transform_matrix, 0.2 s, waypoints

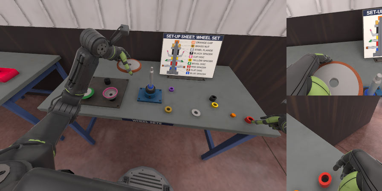R 462 -529 858, 44 24 -86, 47 -88 0, 33, tips 15 14 124, 15 79 125, 6 43 74, -10 40 66, -21 39 60. L 556 158 1044, 18 -45 -87, -94 -34 -2, 96, tips 15 19 119, 22 -115 119, 4 -114 122, -13 -110 120, -28 -104 102. Base. Camera 100 11 1342, 66 11 -74, 17 -99 0
right matrix: 0.764 0.471 0.441 0.462 0.406 -0.882 0.239 -0.529 0.502 -0.003 -0.865 0.858; gripper: 0.033; thumb: 0.015 0.014 0.124; index: 0.015 0.079 0.125; middle: 0.006 0.043 0.074; ring: -0.010 0.040 0.066; little: -0.021 0.039 0.060
left matrix: 0.294 -0.939 0.180 0.556 -0.823 -0.344 -0.453 0.158 0.487 -0.015 -0.873 1.044; gripper: 0.096; thumb: 0.015 0.019 0.119; index: 0.022 -0.115 0.119; middle: 0.004 -0.114 0.122; ring: -0.013 -0.110 0.120; little: -0.028 -0.104 0.102
base: 0.000 0.000 0.000

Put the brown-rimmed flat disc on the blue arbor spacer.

right matrix: 0.764 0.471 0.442 0.462 0.406 -0.882 0.239 -0.529 0.502 -0.003 -0.865 0.858; gripper: 0.032; middle: 0.006 0.043 0.073; little: -0.021 0.039 0.059
left matrix: 0.333 -0.923 0.191 0.548 -0.803 -0.384 -0.455 0.141 0.494 -0.002 -0.870 1.055; thumb: 0.012 0.007 0.122; index: 0.019 -0.098 0.125; middle: 0.006 -0.105 0.123; ring: -0.012 -0.104 0.122; little: -0.028 -0.105 0.102
